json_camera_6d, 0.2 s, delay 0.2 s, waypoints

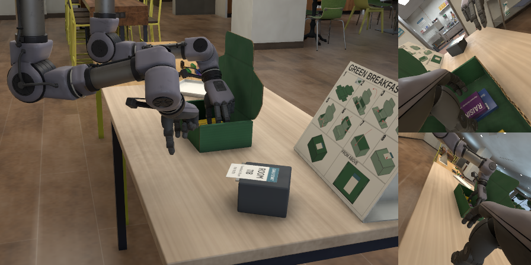R -57 21 1190, 4 86 50, 26 -50 83, 62, tips 15 8 125, 24 85 126, 5 85 126, -11 40 66, -27 37 59. L 49 -24 1468, -1 93 35, -41 -33 85, 60, tips 15 -9 125, 24 -84 126, 5 -84 125, -11 -40 66, -27 -37 59. Base. Camera 1345, 1 -94 -35
{"right": {"position": [-0.057, 0.021, 1.190], "rotation": [-0.964, -0.101, 0.246, 0.263, -0.496, 0.827], "gripper": 0.062, "thumb": [0.015, 0.008, 0.125], "index": [0.024, 0.085, 0.126], "middle": [0.005, 0.085, 0.126], "ring": [-0.011, 0.040, 0.066], "little": [-0.027, 0.037, 0.059]}, "left": {"position": [0.049, -0.024, 1.468], "rotation": [-0.912, 0.136, -0.387, -0.410, -0.328, 0.851], "gripper": 0.060, "thumb": [0.015, -0.009, 0.125], "index": [0.024, -0.084, 0.126], "middle": [0.005, -0.084, 0.125], "ring": [-0.011, -0.040, 0.066], "little": [-0.027, -0.037, 0.059]}, "base": [0.000, 0.000, 0.000]}

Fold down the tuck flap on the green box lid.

{"right": {"position": [-0.057, 0.022, 1.189], "rotation": [-0.965, -0.102, 0.242, 0.261, -0.486, 0.834], "gripper": 0.062, "thumb": [0.015, 0.008, 0.125], "index": [0.024, 0.085, 0.125], "middle": [0.005, 0.085, 0.126], "ring": [-0.011, 0.040, 0.066], "little": [-0.027, 0.037, 0.060]}, "left": {"position": [0.050, -0.075, 1.450], "rotation": [-0.912, 0.135, -0.387, -0.410, -0.329, 0.851], "gripper": 0.057, "thumb": [0.015, -0.010, 0.125], "index": [0.024, -0.084, 0.125], "middle": [0.005, -0.082, 0.125], "ring": [-0.011, -0.040, 0.066], "little": [-0.027, -0.037, 0.060]}, "base": [0.001, 0.000, 0.000]}
